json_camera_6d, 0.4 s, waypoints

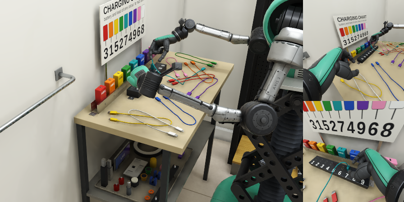R 21 -199 1678, -30 94 -13, -93 -26 25, 15, tips 16 27 124, 15 69 125, 7 44 68, -10 41 62, -22 40 56. L -11 -55 1263, 17 40 90, 52 74 -42, 14, tips 15 -26 125, 15 -67 125, 6 -44 75, -10 -40 66, -22 -39 59. Base. Camera 744, 4 -87 -50
{"right": {"position": [0.021, -0.199, 1.678], "rotation": [-0.198, -0.194, -0.961, -0.933, -0.264, 0.245], "gripper": 0.015, "thumb": [0.016, 0.027, 0.124], "index": [0.015, 0.069, 0.125], "middle": [0.007, 0.044, 0.068], "ring": [-0.010, 0.041, 0.062], "little": [-0.022, 0.040, 0.056]}, "left": {"position": [-0.011, -0.055, 1.263], "rotation": [0.840, -0.536, 0.081, 0.516, 0.745, -0.423], "gripper": 0.014, "thumb": [0.015, -0.026, 0.125], "index": [0.015, -0.067, 0.125], "middle": [0.006, -0.044, 0.075], "ring": [-0.010, -0.040, 0.066], "little": [-0.022, -0.039, 0.059]}, "base": [0.000, 0.000, 0.000]}

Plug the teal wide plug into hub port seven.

{"right": {"position": [0.055, -0.256, 1.664], "rotation": [-0.172, -0.186, -0.967, -0.938, -0.269, 0.219], "gripper": 0.013, "thumb": [0.015, 0.027, 0.124], "index": [0.015, 0.067, 0.125], "middle": [0.007, 0.043, 0.073], "ring": [-0.010, 0.041, 0.065], "little": [-0.022, 0.040, 0.058]}, "left": {"position": [-0.011, -0.055, 1.263], "rotation": [0.840, -0.536, 0.081, 0.516, 0.745, -0.423], "gripper": 0.014, "thumb": [0.015, -0.026, 0.124], "index": [0.015, -0.067, 0.125], "middle": [0.006, -0.043, 0.074], "ring": [-0.010, -0.040, 0.066], "little": [-0.021, -0.039, 0.059]}, "base": [0.000, 0.000, 0.000]}
